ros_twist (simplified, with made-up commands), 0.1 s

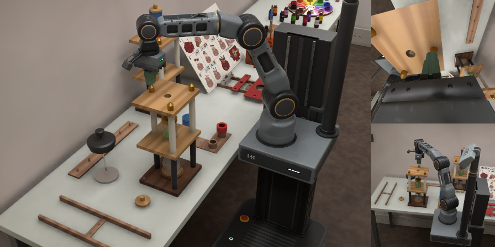R 369 -356 1232, 1 -1 -100, 2 -100 1, 0. Base. Camera 1491 477 2006, -70 -44 -57, -51 86 -3

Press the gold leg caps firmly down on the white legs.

twist: {linear: {x: -0.008, y: -0.007, z: -0.033}, angular: {x: 0.02, y: 0.04, z: 0.00}}
gripper: {position: 0.000}
cmd_vel: {linear: {x: 0.000, y: 0.000}, angular: {z: 0.00}}
